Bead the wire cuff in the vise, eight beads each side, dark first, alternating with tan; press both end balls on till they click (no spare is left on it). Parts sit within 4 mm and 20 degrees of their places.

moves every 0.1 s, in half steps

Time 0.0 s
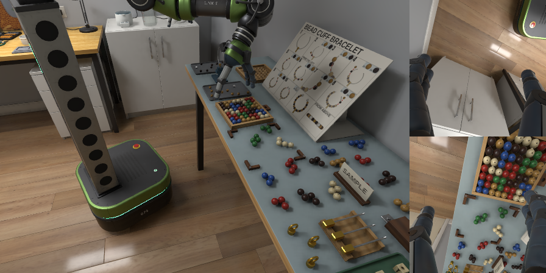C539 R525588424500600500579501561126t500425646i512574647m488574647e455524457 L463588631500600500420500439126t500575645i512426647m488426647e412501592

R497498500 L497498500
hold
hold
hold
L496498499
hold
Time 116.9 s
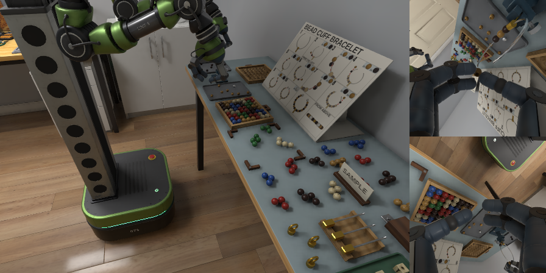C539 R502584429493597525414481547012t500484629i512514630m488514630e409553431 L520586513514559420571550550003t500510629i512489631m488491631e415552539

L500508489
L500506492
L500506492
L500504492
L501506490
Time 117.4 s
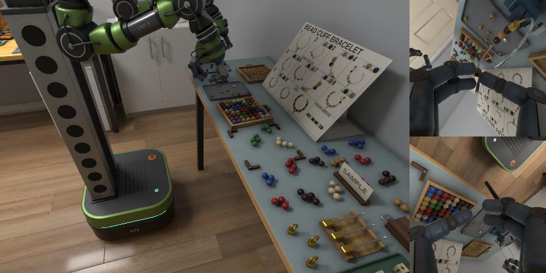C539 R502584429493597525414481547012t500484629i512514630m488514630e409553431 L521587511514559420571550550003t500510629i512489631m488491631e415552538

L501506490
L501506490
L500508492
L500506492
L500506494
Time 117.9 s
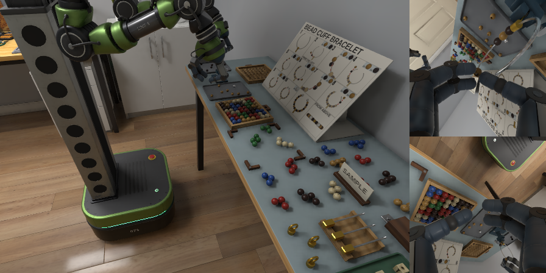C539 R502584429493597525414481547012t500484629i512514630m488514630e409553431 L521589509514559420571551550003t500510629i512489631m488491631e415551538

hold
hold
hold
hold
Li500501500
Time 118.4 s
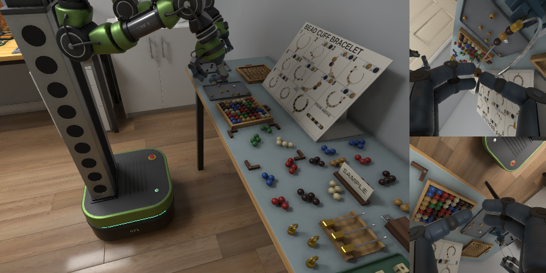C539 R502584429493597525414481547012t500484629i512514630m488514630e409553431 L521589509514559420571551550003t500510629i512489631m488491631e415551538

Lt500501500i500499500m500499500
Lt500503500i500498500m500497500
Lt500504500i500496500m500496500
Lt500504500m500496500
Lm500496500
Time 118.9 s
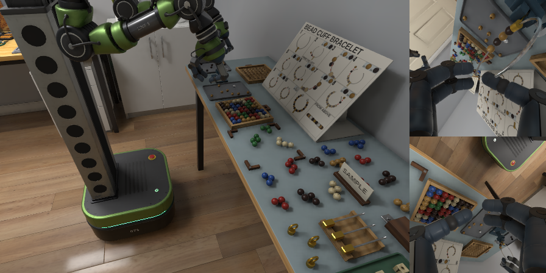C539 R502584429493597525414481547012t500484629i512514630m488514630e409553431 L521589509514559420571551550011t500514629i512486632m488488631e415551538

Li500499499
Li500500499
L496494504
L493488513
L492476528503500500500
L489466545506500500500
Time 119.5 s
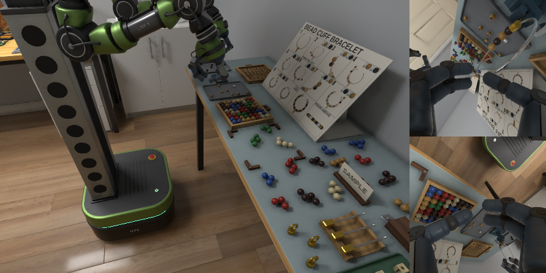C539 R502584429493597525414481547012t500484629i512514630m488514630e409553431 L521588510514559421571550550013t500515629i512485631m488485631e415552538

L489460568516502501500
L487462589527504504500
L480482602538508504500
L470510606545508506500
L458544602548508506500
